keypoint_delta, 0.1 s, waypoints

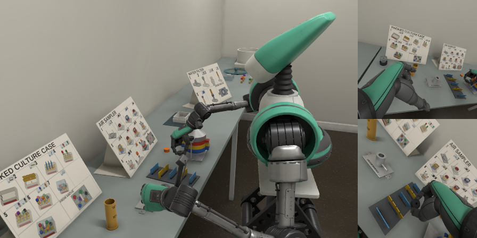R -1 700 1375, 2 100 1, -100 2 2, 12, tips 15 27 124, 15 63 125, 6 45 63, -11 43 56, -22 42 51. L -62 585 880, 15 57 81, 98 1 -19, 68, tips 15 9 124, 15 -103 125, 6 -44 74, -10 -40 66, -21 -39 60. Base. Camera 828, 0 36 93, 100 1 0

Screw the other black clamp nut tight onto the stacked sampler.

R499500498489499501513499500t501514497i502486496m500500501r500500500l501500501 L498501498506499499498501501t500500500i500500500m500500500r500500500l500500500 B500501500
